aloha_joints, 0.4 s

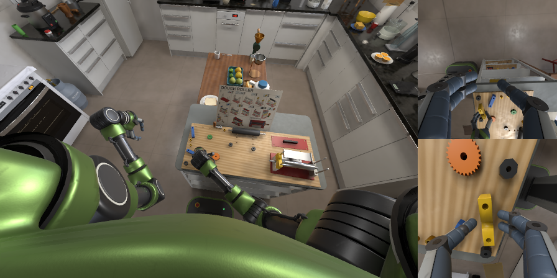R joints -52 0 91 -26 -59 -139, 386 101 952, 1 0 -100, -95 -30 0, 36, tips 0 -27 145, 12 26 147, -12 26 147. L joints 39 4 123 28 -96 144, 433 440 1161, 0 0 -100, 99 -14 0, 35, tips 0 26 145, 12 -26 146, -12 -26 146. Torso joints 839. Base. Head 8 62. Camera 97 10 1825, 47 6 -88, 13 -99 0
[0.682, 0.075, 2.142, 0.494, -1.682, 2.515, 0.28, 0.000, 0.026, 0.145, 0.012, -0.026, 0.146, -0.012, -0.026, 0.146, -0.907, 0.002, 1.592, -0.446, -1.031, -2.419, 0.29, 0.000, -0.027, 0.145, 0.012, 0.026, 0.147, -0.012, 0.026, 0.147, 0.839, 0.000, 0.000, 0.000, 0.133, 1.081]

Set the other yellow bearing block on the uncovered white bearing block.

[0.682, 0.075, 2.142, 0.494, -1.682, 2.515, 0.28, 0.000, 0.026, 0.145, 0.012, -0.026, 0.146, -0.012, -0.026, 0.146, -0.908, 0.000, 1.590, -0.448, -1.027, -2.416, 0.21, 0.000, -0.023, 0.145, 0.012, 0.021, 0.147, -0.012, 0.021, 0.147, 0.839, 0.000, 0.000, 0.000, 0.133, 1.081]
